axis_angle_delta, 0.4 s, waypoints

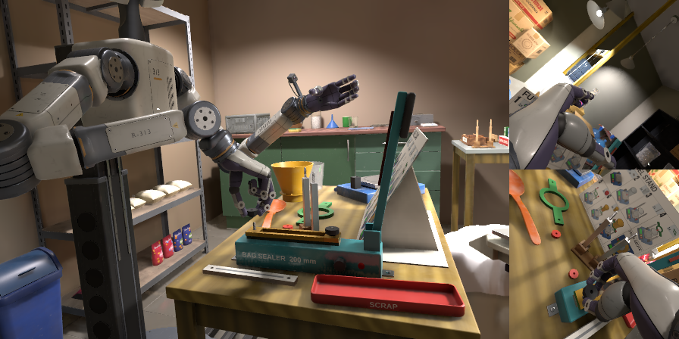R 422 -260 114, 0 0 -100, 85 53 0, 19, tips 16 29 124, 24 64 125, 6 61 125, -9 41 57, -21 41 52. L 607 51 380, 11 -99 12, -97 -14 -22, 96, tips 15 12 123, 21 -106 124, 4 -106 125, -13 -107 122, -28 -104 102. Base. Camera 572 -985 317, -19 97 -16, 98 18 -6

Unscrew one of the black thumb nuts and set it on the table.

right position: -1.3 4.7 -1.1; rotation: 0.00 0.00 -1.00 15.5; gripper: 0.4; thumb: 0.1 1.3 -0.4; index: -0.1 -0.7 -0.2; middle: 0.0 -0.6 -0.2; ring: -0.1 0.2 -0.1; little: 0.0 0.0 0.0
left position: 0.0 0.0 0.0
base: 0.0 0.0 0.0
